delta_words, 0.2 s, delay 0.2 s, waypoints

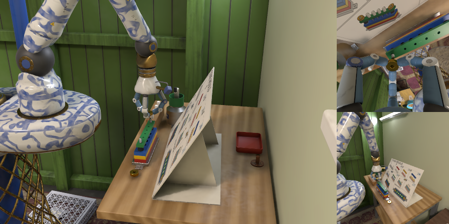R -70 564 1192, 1 100 -1, -93 1 -37, 23, tips 0 -21 132, 16 9 132, -16 9 132. Base. Camera 669, 0 42 91, 100 0 0

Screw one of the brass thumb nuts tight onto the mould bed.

R right 4 down 4 near 6 tipright 1 close 15t500503498i494496496m506497497 B500500500
